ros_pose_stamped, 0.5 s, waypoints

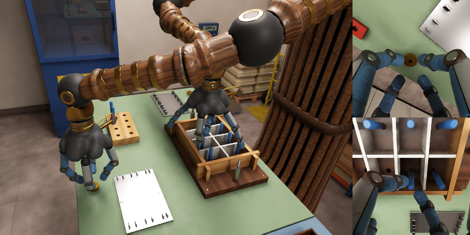R 471 101 962, 0 0 -100, 71 71 0, 21, tips 0 -20 178, 126 0 172, 0 20 178, -126 0 172. L 843 126 906, -1 0 -100, -99 13 1, 41, tips 0 30 179, 31 0 179, 0 -31 179, -31 0 179. Base. Camera 829 722 1475, -32 -78 -53, -94 35 5
right_pose: {position: {x: 0.4713, y: 0.1013, z: 0.9624}, orientation: {x: -0.383, y: -0.924, z: 0.001, w: 0.001}}
right_gripper: {position: 0.0210}
right_thumb: {thumb_x: 0.0000, thumb_y: -0.0203, thumb_z: 0.1778}
right_index: {index_x: 0.1259, index_y: 0.0001, index_z: 0.1719}
right_middle: {middle_x: 0.0000, middle_y: 0.0203, middle_z: 0.1781}
right_ring: {ring_x: -0.1259, ring_y: 0.0001, ring_z: 0.1723}
left_pose: {position: {x: 0.8425, y: 0.1261, z: 0.9058}, orientation: {x: 0.661, y: -0.751, z: -0.004, w: 0.002}}
left_gripper: {position: 0.0414}
left_thumb: {thumb_x: 0.0000, thumb_y: 0.0304, thumb_z: 0.1791}
left_index: {index_x: 0.0307, index_y: 0.0000, index_z: 0.1790}
left_middle: {middle_x: 0.0000, middle_y: -0.0305, middle_z: 0.1788}
left_ring: {ring_x: -0.0308, ring_y: 0.0002, ring_z: 0.1787}
base: {forward: 0.0000, left: 0.0000, turn_left: 0.000}

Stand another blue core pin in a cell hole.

right_pose: {position: {x: 0.4881, y: 0.0827, z: 1.0053}, orientation: {x: -0.380, y: -0.925, z: 0.001, w: 0.001}}
right_gripper: {position: 0.0248}
right_thumb: {thumb_x: 0.0000, thumb_y: -0.0209, thumb_z: 0.1778}
right_index: {index_x: 0.1450, index_y: 0.0000, index_z: 0.1583}
right_middle: {middle_x: 0.0000, middle_y: 0.0220, middle_z: 0.1783}
right_ring: {ring_x: -0.1450, ring_y: 0.0001, ring_z: 0.1584}
left_pose: {position: {x: 0.8424, y: 0.1263, z: 0.9059}, orientation: {x: 0.658, y: -0.753, z: -0.004, w: 0.001}}
left_gripper: {position: 0.0413}
left_index: {index_x: 0.0311, index_y: 0.0000, index_z: 0.1791}
left_middle: {middle_x: 0.0000, middle_y: -0.0306, middle_z: 0.1793}
left_ring: {ring_x: -0.0303, ring_y: 0.0002, ring_z: 0.1790}
